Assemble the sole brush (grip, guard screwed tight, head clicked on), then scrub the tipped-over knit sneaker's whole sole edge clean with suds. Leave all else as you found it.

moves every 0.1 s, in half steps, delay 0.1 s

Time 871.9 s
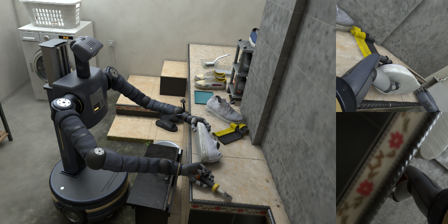C532 R559719449571509430571500571028t515525624i524568625m506568625r490540566l478539559e436685446 L560706536511508401401503489053t516488624i521422625m504418625r488422621l473423609e472722634

R500498500
Ri500496500m500496500
Ri500499500m500499500
Rt501512497i499493498m500495498r500500499l501500499
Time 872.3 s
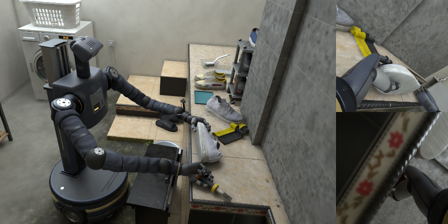C532 R559718449571510430571500571021t516528624i524564626m506564625r490540566l478539559e436685446 L560706536511508401401503489053t516488624i521422625m504418625r488422621l473423609e472722634

Rt501518494i498491497m500492497r500500497l501500497
Rt501516495m500493497
Rt501516495i498491497m500493497r500500497l501500497
Rt501517495i498490497r500500497l501500498
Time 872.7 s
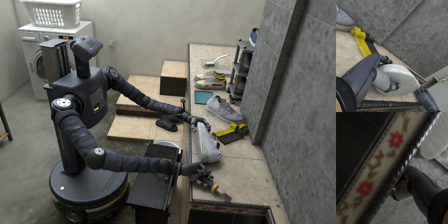C532 R559718449571510430571500571017t516531624i524563625m506563624r490540563l479539557e436685446 L560706536511508401401503489053t516488624i521422625m504418625r488422621l473423609e472722634

Rt501516495i499491497l500500498
Rt501515495r500500497l500500498 Lt499464491m501511497r501504500
Rt501513496i499492498m499494498l500500498
Rr500501497l500501498
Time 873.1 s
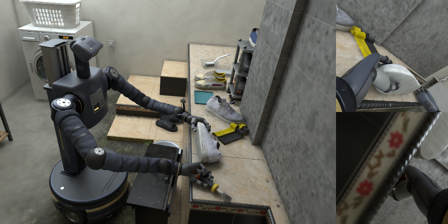C532 R559718449571509430571500571017t515531624i524563625m507563624r491540560l479539554e436685446 L560706536511508401401503489053t516488624i521422625m504418625r488422621l473423609e472722634

Rt501512496i498493498m500495498l500501498
Rt501511497
R498494500504502499500r499501499l500501499
R496488501508502497500l500501499e501488496
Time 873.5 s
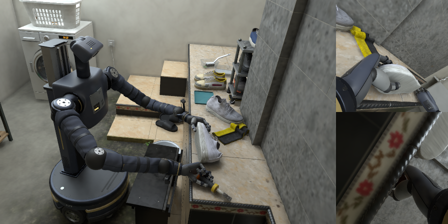C532 R559718449570510430571500571017t516531624i524563625m506563625r491541557l479540552e436685446 L560706536511508401401503489053t515488624i521422625m504418625r488421621l473423609e472722634

R494476501517502492500r499501499e493492491
R492468503527504490500m499496498r500501499l500501499
R488460504535506487500
R487458508542508482500t501514496m500495498r500501499
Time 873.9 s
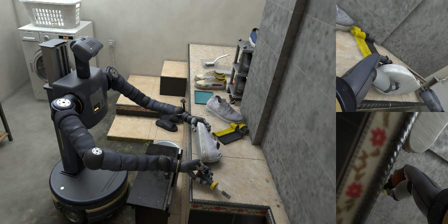C532 R558713450569517430572485568017t516531624i523563625m506563624r490542556l478542551e434684444 L560706536511508401401503489053t515488624i521422625m504418625r488421621l473423609e472722634

R484460514550508479500t501517495i499491497m500494498
R482460516554510479500t501518494i499490497m500493498
R482460518554510479500t501519494i499488497m500491497r500501500e489512495
R483462520553510477500e492510497
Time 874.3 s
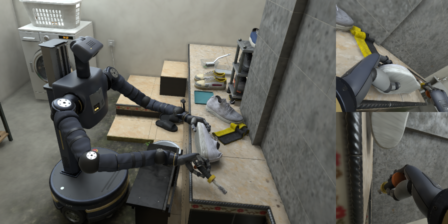C532 R554705453568533435571451550017t515531624i524563625m506563625r490543556l478542551e430687441 L560706536511508401401503489053t515488624i521422625m504418625r488421621l473423609e472722634

R482462518555510477500t502517495i498490497m500492497e490518499
R482462516556510479500t502516495i498491497m500493497e490522501
R480468519554510479500t502513496i498493497m500495498e492522503
R479474521554510479500t502511497i498494498m500496499e495524505
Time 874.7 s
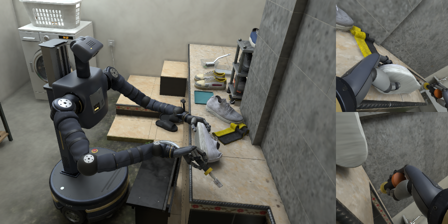C532 R550697457571547447564425518017t515530624i524562626m506562625r490543556l478542551e428690441 L560706536511508401401503489053t515488624i521422625m504418625r488421621l473423609e472722634

R480482519555510477500t501510497e495528509
R483490512555510477500t501511497
R485496510554510479500
R485500512554508479500i499494498
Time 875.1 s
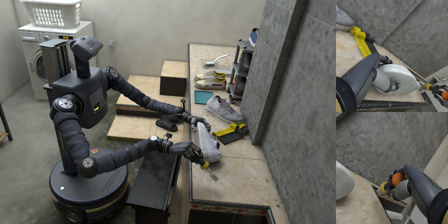C532 R546694461576554463550416479017t515530624i524563625m507562625r490543556l478542551e427696443 L560706536511508401401503489053t515488624i521422625m504418625r488421621l473423609e472722634

R485502510554510479500e498534516
R485504510556510479500e500532518
R485506510555510477500e499536520
R483508512553510477500e497538523
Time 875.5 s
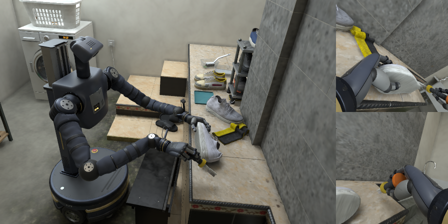C532 R543695464583553481534426442017t515530624i524562625m507562625r490543556l478542551e427704447 L560706536511508401401503489053t515488624i521422625m504418625r488421621l473423609e472722634

R483510512554510479500e497536525
R485510512556510479500e495536527
R485510512556510479500
R483510512554510479500
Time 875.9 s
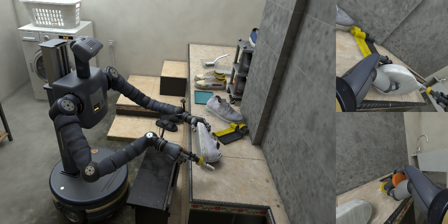C532 R540696468590544495519452414017t515530624i524562625m507562625r490543556l478542551e426712452 L560706536511508401401503489053t515488624i521422625m504418625r488421621l473423609e472722634

R483510512554508479500
R485510512552508479500e496532529
R489508509540508485500e497522523
R493506505527506490500e498516516
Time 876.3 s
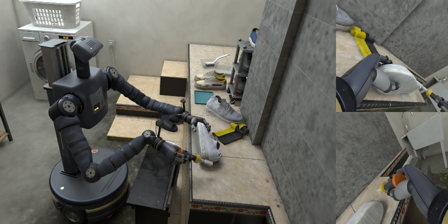C532 R536698471595530504508488401017t515530624i524562625m506563625r490543556l478542551e424720459 L560706536511508401401503489053t515488624i521422625m504418625r488421621l473423609e472722634

R497502504513502494500
hold
R500500500500500500500
R500500500t503512497m499495498
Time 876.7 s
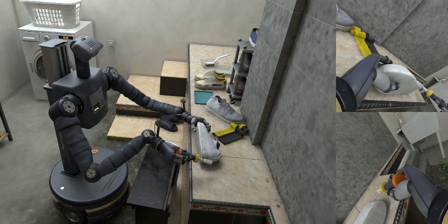C532 R536699471596526505506496400017t515530624i524562625m506563625r490543556l478542551e424722461 L560706536511508401401503489053t515488624i521422625m504418625r488421621l473423609e472722634

hold
hold
hold
hold
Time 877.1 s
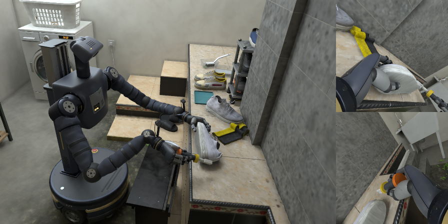C532 R536699471596526505506496400017t516531624i524563625m506562625r490543556l478542551e424722461 L560706536511508401401503489053t515488624i521422625m504418625r488421621l473423609e472722634

R499496508502502500500
R496494517506504497500
R495490525508506497500
R494488529510508499500t501511497i499493498
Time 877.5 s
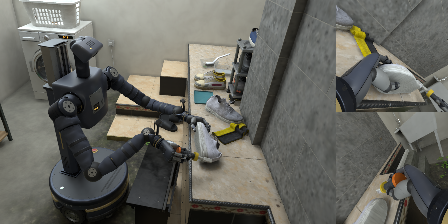C532 R535698473597525503504499400017t516531624i524563625m506562625r490543556l478542551e425723463 L560706536511508401401503489053t515488624i521422625m504418625r488421621l473423609e472722634

R494490529508508499500
R495496525506506497500
R499504520
R500510516
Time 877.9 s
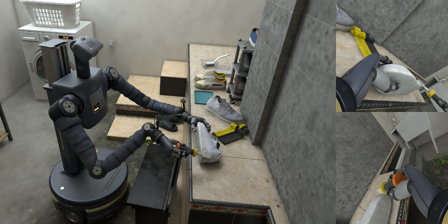C532 R534696479597523500499504400017t516531624i524563625m506562625r490543556l478542551e428724469 L560706536511508401401503489053t515488624i521422625m504418625r488421621l473423609e472722634

R499510510
R499508508
hold
hold
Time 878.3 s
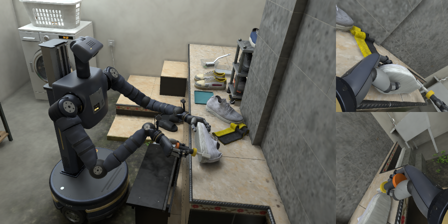C532 R534698481597523500499504400017t516531624i524563625m506562625r490543556l478542551e428725470 L560706536511508401401503489053t515488624i521422625m504418625r488421621l473423609e472722634

hold
R501502504
R501504506e502496498
R499506508498500502500
R499506506500500502500 Lt498464491m500511497r501504501
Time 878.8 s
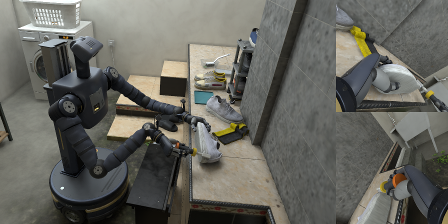C532 R534698482597523500499504400017t516531624i524563625m506562625r490543556l478542551e428725471 L560706536511508401401503489053t515488624i521422625m504418625r488421621l473423609e472722634

R500508500510500501500t500510497
R503512490524500501500
R502518482536500501500
R501522478545500502500e495508505
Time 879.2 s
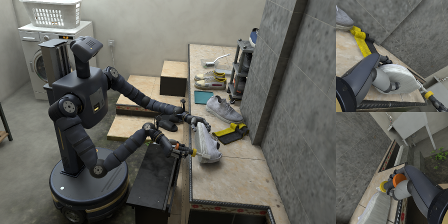C532 R534700482597523501498512401017t516531624i524564625m506562625r490543556l478542551e428726472 L560706536511508401401503489053t515488624i521422625m504418625r488421622l473423609e472722634

R501526480549500504500t498511497i498491498
R502528484547500504500
R503526492537500503500
R506520497523500503500t496510497i499491497
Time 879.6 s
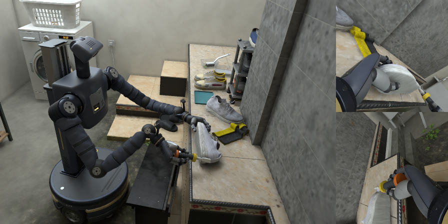C532 R534705477597523508497546411017t518531624i524565626m506562625r490543556l478542551e427729474 L560706536511508401401503489053t515488624i521422625m504418625r488421622l473423609e472722634

R502504502502498502500
R497486506482498500500t496508498i499492498
R498474512462498501500i498491497e504486481
R500470518450496501500t496509497i498490497e507482477 Lr501506500
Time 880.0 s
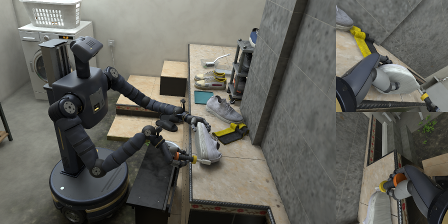C532 R534706477597522509496549413017t517531624i525564626m506562625r490543556l478542551e427729475 L560706536511508401401503489053t515488624i521422625m504418625r488421622l473423609e472722634

R499470524443496499500i498491497e508484481
R498472531443496499500e506488485 L500502498
R498476531451496498500t499509498i498491498e506488487
R499482526462496499500t501511497i498489497m500491497
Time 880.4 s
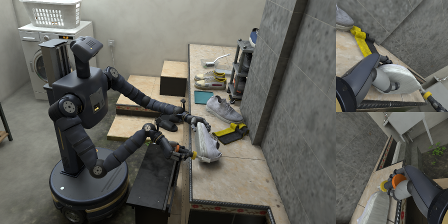C532 R534701481597524500497512401017t514532624i525564625m505564625r490543556l478542551e428726471 L560706537511508401401503489053t514488624i521422625m504418625r488421623l473423609e472722634

R500490518478496499500t503513496i497487496m500488495
Rt503512496
Rt503511497m501489496
Rm501488495
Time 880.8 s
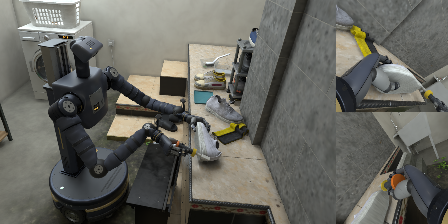C532 R534699484597523496497494400017t513533623i524565626m505565626r490543556l478542551e429725471 L560706537511508401401503490053t514488624i521422625m504418625r488421623l473423609e473722635

Rt504512497
hold
R499496506
R494498501506496499500 Lt501464492r501507499
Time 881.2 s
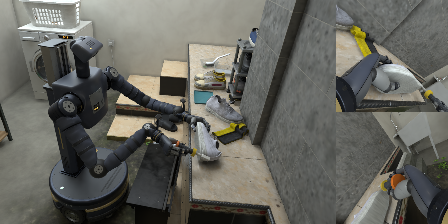C532 R534699484597523496497494400017t514533623i524565626m506565626r490543556l478542551e429725471 L560706537511508401401503490053t514488624i521422625m504418625r488421623l473423609e473722635

R492500497514496500500
R497500494518498500500
R507502493518498500500
R517502494514498500500
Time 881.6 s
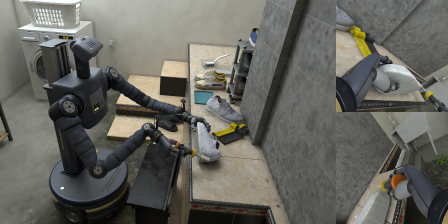C532 R533699483597524498497503400017t514533624i524565626m507565626r490543556l478542551e428726471 L560706537510508401401503490053t514488624i521422625m504418625r488421622l473423609e473721635

R518502498510498499500t503511497
R504500497506498499500
R487500496506498501500
R479500495508498501500i498488496m499490496e486504488
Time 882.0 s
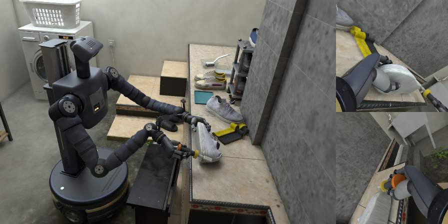C532 R536700481597524500498511401017t515532624i524564626m507564625r490543556l478542551e429726472 L560706536511508401401503489053t515489624i521422625m504418625r488421622l473423609e472722634

R481502496508498499500t502511497m499491496e486504488
R497504494508500501500
R513504494510500501500t501511497i498489497
R522504497510500501500m500493497
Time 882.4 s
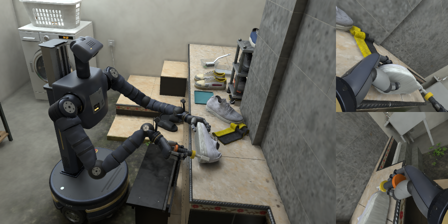C532 R533701480597524502498517401017t517532624i525564625m506563625r490543556l478542551e427727471 L560706536511508401401503489053t515489624i521422625m504418625r488421622l473423609e473722634

R520504497510500501500
R503504496510500501500
R487504494510500501500
R477504495510500501500t500509498
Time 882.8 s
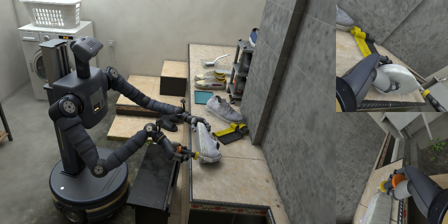C532 R536702480597524504498525403017t516531624i525564626m506563625r490543556l478542551e429726473 L560706536511508401401503489053t516489624i521422625m504419625r488422622l473423609e472722634

R479502497510500501500m500494498
R497504496510500501500i498490497
R514506496510498501500t500508498i498491498
R522506497510498501500m500495498e510492501
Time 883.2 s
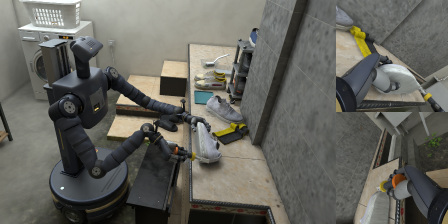C532 R533703478597523505497532405017t516531624i525564626m506563625r490543556l478542551e427728473 L560706536511508401401503489053t515489624i521422625m504419625r488421622l473423609e472722634

R520504497508500501500t500507498i498492498
R504504497508500501500t500505498m500496498
R485502496510500501500t500504499i498493498
R477504495510500501500m500497498l500500501
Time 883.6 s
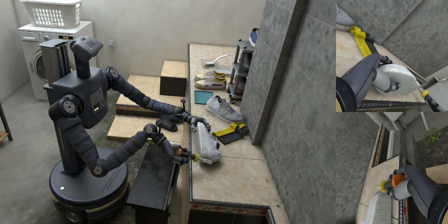C532 R536704478597523507497539408018t516531624i524564626m506563625r490543556l478542551e428727474 L560706536511508401401503489053t516489624i521422625m504419625r488422622l473423609e472722634

R481504496508500501500t500508498i498491497m500495498
R498504498506500501500t501509498 Lt499464491r501505500
R512504500t501510498i498490497l501500500
R520504501504498499500m500494498
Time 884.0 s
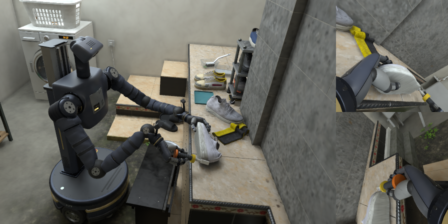C532 R533705477597523508496544410018t516531624i524564626m506562625r490543556l478542551e426729474 L560706536511508401401503489053t515489624i521422625m504419625r488421622l473423609e472722634

R520506499504498499500
R504504499504500501500t500509497i499491497
R486504500506500501500t500507498i499492497m500496498
R478504499t499506498e485506490
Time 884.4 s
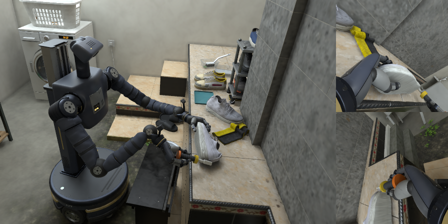C532 R536706477597523508496547412017t516531624i524564626m506562625r490543556l478542551e428728475 L560706536511508401401503489053t516489624i521422625m504419625r488421622l473423609e472722634

R482504498504500499500i498491497
R498506500506500501500t499509498i498489497m500494498
R512504500506498501500t500513497i498489497m500493497
R512502500504498499500t501514496i498488496m500492497
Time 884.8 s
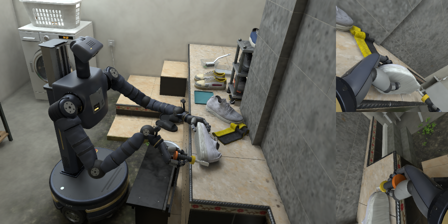C532 R533707477597523509496550414018t516531624i524564625m506563625r490543556l478542551e426729474 L560706536511508401401503489053t515488624i521422625m504418625r488421622l473423609e472722634

Rt500513496
Rt500511497i498489497m499493497
Rt500510497i497490497
Rt500509497
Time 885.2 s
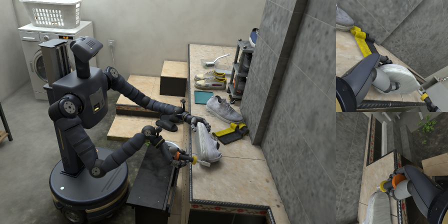C532 R534707477597522509496552415017t516531624i525564625m506563625r490543556l478542551e426729475 L560706536511508401401503489053t516488624i521422625m504419625r488421622l473423609e472722634

Rt500508498m500494498
R502500500500498502500t500509498i498489497
R503500496504492503500t500511497i498488496m500493497 Lt498464491m501510498r501506499
R505500489506488503500
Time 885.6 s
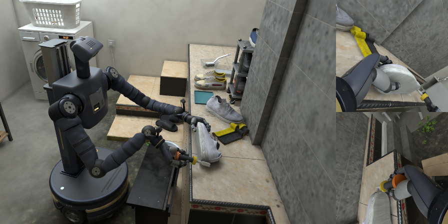C532 R534707476597523510496552415017t516531624i524564626m506563625r490543556l478542551e427729475 L560706536511508401401503489053t515488624i521422625m504419625r488421622l473423609e472722634

R511498492502490502500i498489497
R516496500496494501500t500510497m500494497
R504494503494498499500
R488494502494500499500
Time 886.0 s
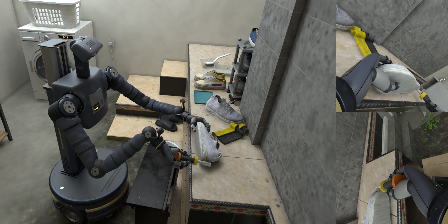C532 R536707475596524516500553415017t516531624i524564626m506563625r490543556l478542551e427728473 L560706536511508401401503489053t515489624i521422625m504419625r488422622l473423609e472722634

R480494501494498501500
R482492500494498501500
R496492503494500499500
R512494502494500499500e509490495
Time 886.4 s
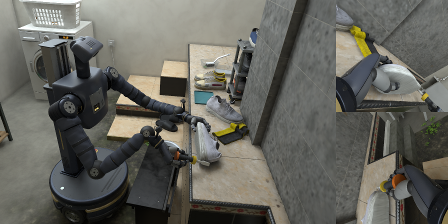C532 R533705475596525515501549413017t516531624i524564626m506563625r490543556l478542551e425728472 L560706536511508401401503489053t515488624i521422625m504418625r488421622l473423609e472722634

R521494503496498501500
R518494502496498501500t500511497i498488496
R504494503492498499500
R488494504490498499500
